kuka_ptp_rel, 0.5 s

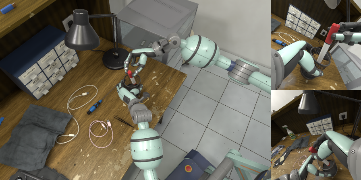R joints 65 19 -46 69 84 -55 34, 691 14 212, -20 79 -58, 97 25 0, 14, tips 15 30 124, 24 58 125, 7 60 125, -10 43 56. L joints 34 9 -32 89 6 -44 93, 702 0 98, 45 -78 -43, -87 -50 0, 73, tips 15 -3 125, 21 -89 126, 4 -92 125, -12 -89 121. Torso joints 319. Camera 291 326 855, 42 -35 -84, -67 -74 -3

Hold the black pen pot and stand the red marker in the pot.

R: PTP_REL {A1 -4.39, A2 -0.44, A3 0.40, A4 -1.77, A5 0.05, A6 2.44, A7 -5.27}
R: GRIP(0.2)
R: SET_thumb({thumb_x 1.3, thumb_y 0.4, thumb_z 0.0})
R: SET_index({index_x -0.3, index_y 0.9, index_z 0.8})
L: GRIP(58.0)
